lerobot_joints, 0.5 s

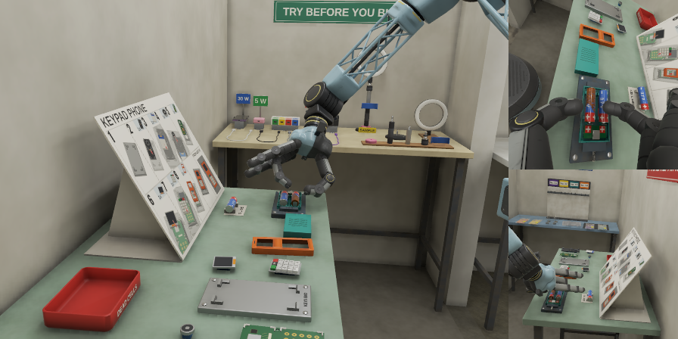R joints 88 47 37 107 21 52 -59, 499 -400 51, 43 57 -70, 90 -32 29, 31, tips 0 -28 158, 30 125 157, 0 26 160, -30 125 157. Torso joints 474. Camera 834 568 387, -22 -94 -27, -97 22 2
{"j1.pos": 88.0, "j2.pos": 46.9, "j3.pos": 37.1, "j4.pos": 106.6, "j5.pos": 20.8, "j6.pos": 52.3, "j7.pos": -59.4, "grip.pos": 20, "thumb_x.pos": 0.0, "thumb_y.pos": -28.4, "thumb_z.pos": 158.2, "index_x.pos": 30.3, "index_y.pos": 124.8, "index_z.pos": 156.7, "middle_x.pos": 0.0, "middle_y.pos": 25.6, "middle_z.pos": 160.4, "ring_x.pos": -30.3, "ring_y.pos": 124.8, "ring_z.pos": 156.7, "t1.pos": 474.4}

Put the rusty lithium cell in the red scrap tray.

{"j1.pos": 87.6, "j2.pos": 48.3, "j3.pos": 36.7, "j4.pos": 106.9, "j5.pos": 20.6, "j6.pos": 50.6, "j7.pos": -60.1, "grip.pos": 16, "thumb_x.pos": 0.0, "thumb_y.pos": -26.2, "thumb_z.pos": 157.0, "index_x.pos": 30.3, "index_y.pos": 124.1, "index_z.pos": 157.9, "middle_x.pos": 0.0, "middle_y.pos": 18.9, "middle_z.pos": 158.8, "ring_x.pos": -30.3, "ring_y.pos": 124.0, "ring_z.pos": 157.9, "t1.pos": 474.5}
